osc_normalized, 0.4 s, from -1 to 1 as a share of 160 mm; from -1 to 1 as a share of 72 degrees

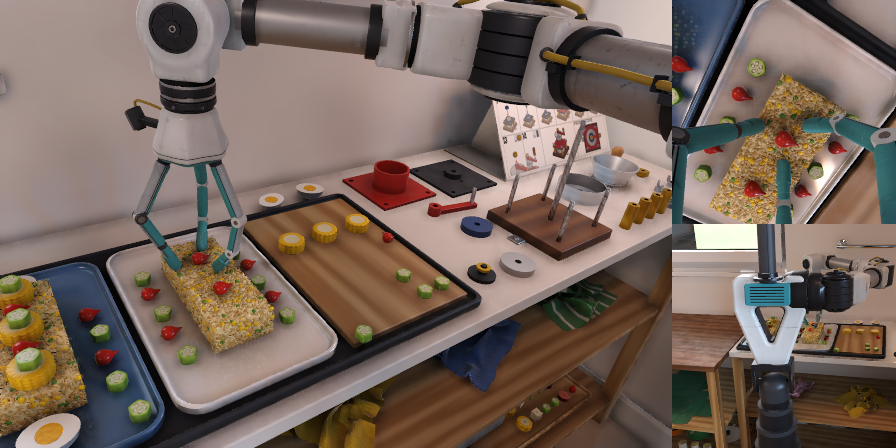R 625 -94 65, 0 0 -100, -11 -99 0, 45, tips 0 -29 200, 25 14 200, -26 15 200. Camera 112 162 458, 61 -60 -51, -66 -75 9

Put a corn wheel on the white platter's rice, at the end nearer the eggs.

[0.001, -0.002, 0.154, 0.000, 0.000, 0.000, 0.44, 0.000, 0.000, 0.000, 0.000, 0.000, 0.000, 0.000, 0.000, 0.000]
